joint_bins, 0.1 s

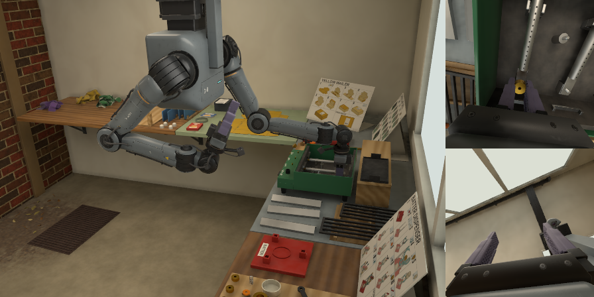R joints -53 -1 -4 136 -12 70 -3, 233 -201 543, 45 2 89, -19 98 7, 94. L joints 21 2 7 65 14 -86 -21, 539 327 89, 0 0 -100, -1 100 0, 22. Torso joints 697. Base. Camera 666 -1397 932, -34 86 -38, 94 35 -5

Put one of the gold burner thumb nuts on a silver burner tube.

128 128 128 128 128 128 128 255 128 128 128 126 128 130 128 36 128 128 128 128
